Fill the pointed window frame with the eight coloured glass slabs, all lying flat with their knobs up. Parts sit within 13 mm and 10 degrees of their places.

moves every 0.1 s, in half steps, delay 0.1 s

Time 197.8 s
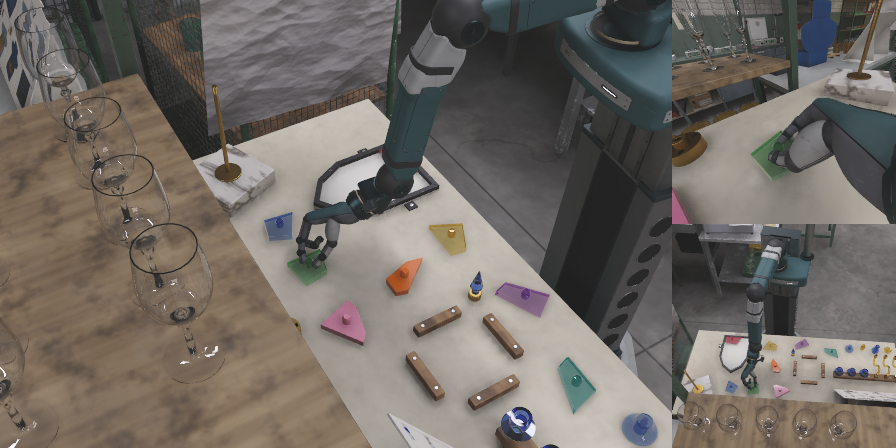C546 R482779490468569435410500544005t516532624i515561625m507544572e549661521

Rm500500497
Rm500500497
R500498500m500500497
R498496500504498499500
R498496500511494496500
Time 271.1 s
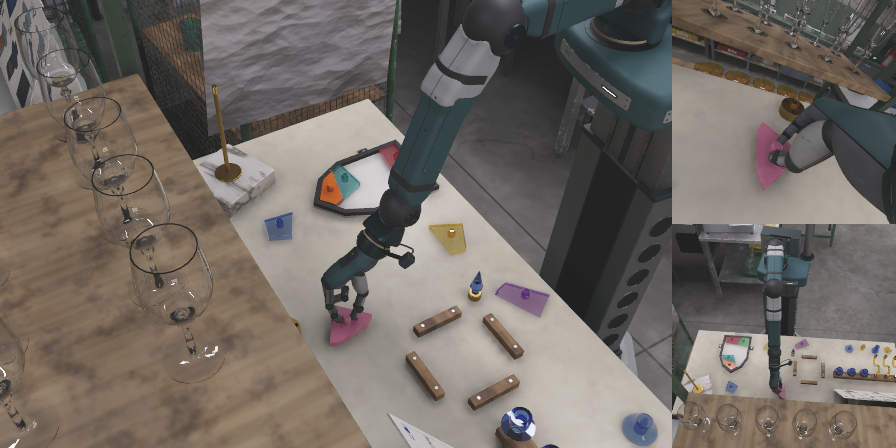C546 R499778454504593464401500489006t515532624i515561625m507544566e559651501

R502500502494506499500
hold
hold
R500500500
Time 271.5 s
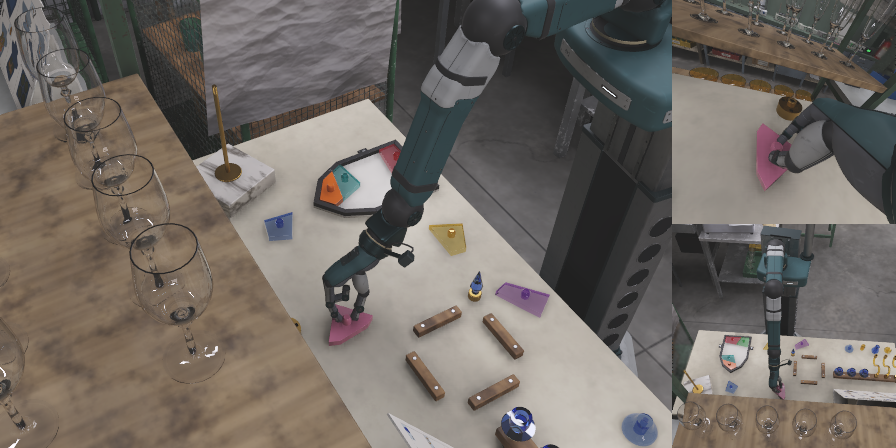C546 R500778455503592461400500491006t515532624i515561625m507544566e558651501

hold
hold
R500500500
R500502500t500503499i500496499
R500502500t500501500i500499500
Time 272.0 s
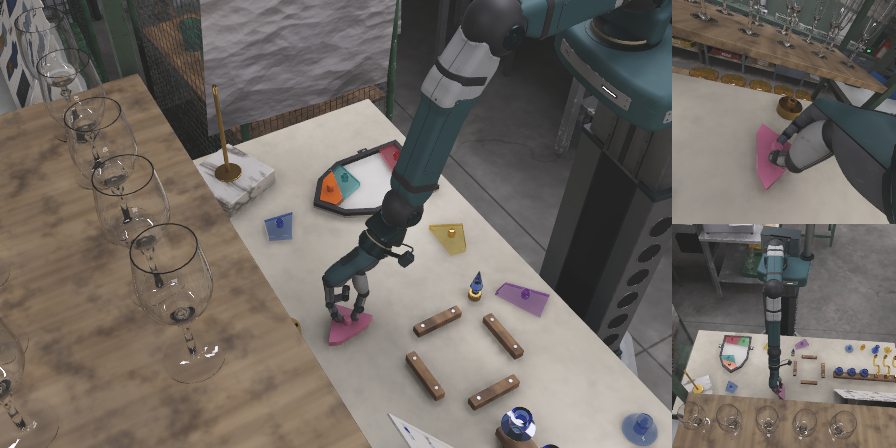C546 R499778455503592462400500491006t515532624i515561625m507544566e558652501

Rt500499500i500501500
Rt500498500i500503500
Rt500498500
hold
Rt500505500i500495500m499499508
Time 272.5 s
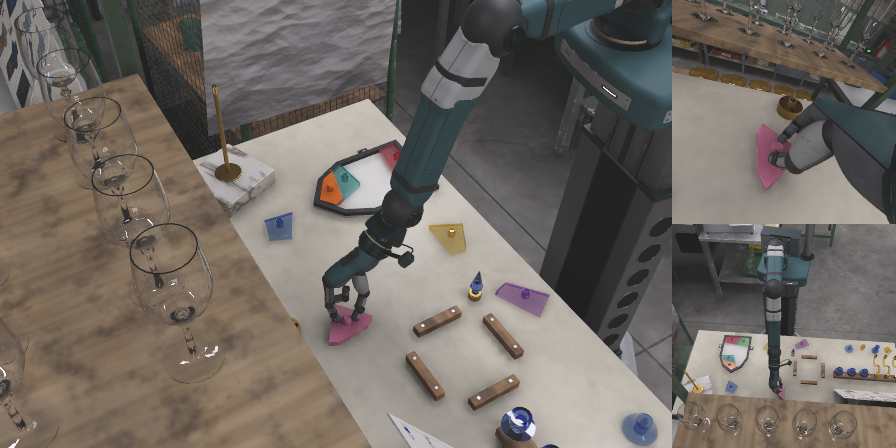C546 R499779455503592462400500491010t515529624i516563625m507545566e558652501

Rt500505500i500495500
Ri500495500
Rt500502499i500497499
Rt501505498i501493497m500500499
Rt501509497i502491496m500500497
